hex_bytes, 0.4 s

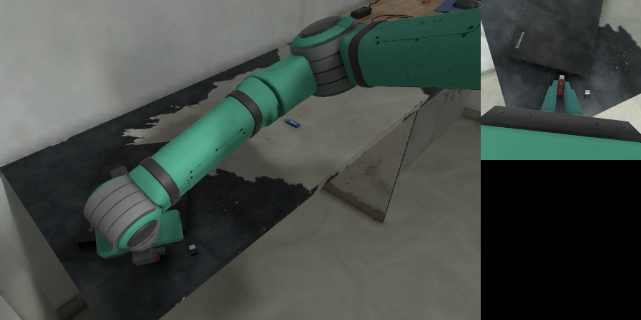R -195 567 437, -12 88 46, 97 0 24, 17. Camera 1329, -3 62 78, 100 4 0

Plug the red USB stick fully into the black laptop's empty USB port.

86280A83C800800800FFB
